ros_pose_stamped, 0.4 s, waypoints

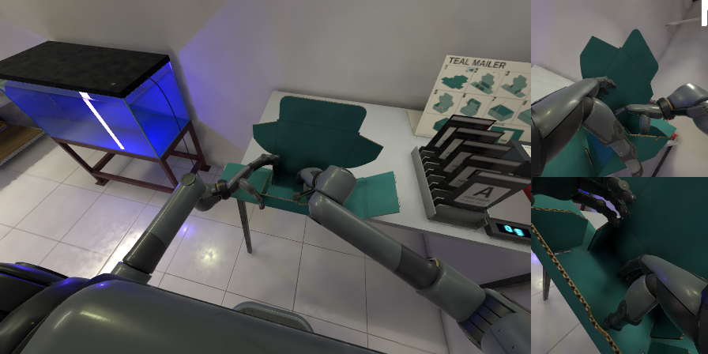R 516 -25 798, 1 0 -100, 93 36 1, 81, tips 15 -3 123, 28 95 125, 6 95 124, -17 95 121. L 482 83 866, -4 -99 -13, -91 8 -40, 96, tips 17 31 110, 31 -124 112, 6 -126 113, -19 -121 113. Base. Camera 118 17 1370, 60 14 -79, 23 -97 0
right_pose: {position: {x: 0.5158, y: -0.0246, z: 0.7976}, orientation: {x: 0.566, y: 0.824, z: 0.004, w: 0.007}}
right_gripper: {position: 0.0812}
right_thumb: {thumb_x: 0.0149, thumb_y: -0.0029, thumb_z: 0.1231}
right_index: {index_x: 0.0279, index_y: 0.0946, index_z: 0.1249}
right_middle: {middle_x: 0.0056, middle_y: 0.0949, middle_z: 0.1237}
right_ring: {ring_x: -0.0169, ring_y: 0.0951, ring_z: 0.1213}
left_pose: {position: {x: 0.4817, y: 0.0830, z: 0.8656}, orientation: {x: 0.399, y: -0.637, z: 0.546, w: 0.370}}
left_gripper: {position: 0.0960}
left_thumb: {thumb_x: 0.0175, thumb_y: 0.0313, thumb_z: 0.1104}
left_index: {index_x: 0.0311, index_y: -0.1238, index_z: 0.1115}
left_middle: {middle_x: 0.0056, middle_y: -0.1257, middle_z: 0.1125}
left_ring: {ring_x: -0.0194, ring_y: -0.1206, ring_z: 0.1128}
base: {forward: 0.0000, left: 0.0000, turn_left: 0.000}

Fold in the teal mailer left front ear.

right_pose: {position: {x: 0.5151, y: -0.0267, z: 0.7824}, orientation: {x: 0.567, y: 0.824, z: 0.006, w: 0.008}}
right_gripper: {position: 0.0788}
right_thumb: {thumb_x: 0.0170, thumb_y: -0.0010, thumb_z: 0.1234}
right_index: {index_x: 0.0278, index_y: 0.0941, index_z: 0.1249}
right_middle: {middle_x: 0.0056, middle_y: 0.0944, middle_z: 0.1246}
right_ring: {ring_x: -0.0167, ring_y: 0.0953, ring_z: 0.1213}
left_pose: {position: {x: 0.4891, y: 0.0837, z: 0.8646}, orientation: {x: 0.416, y: -0.623, z: 0.545, w: 0.376}}
left_gripper: {position: 0.0958}
left_thumb: {thumb_x: 0.0169, thumb_y: 0.0358, thumb_z: 0.1067}
left_index: {index_x: 0.0321, index_y: -0.1289, index_z: 0.1073}
left_middle: {middle_x: 0.0056, middle_y: -0.1299, middle_z: 0.1080}
left_ring: {ring_x: -0.0204, ring_y: -0.1269, ring_z: 0.1071}
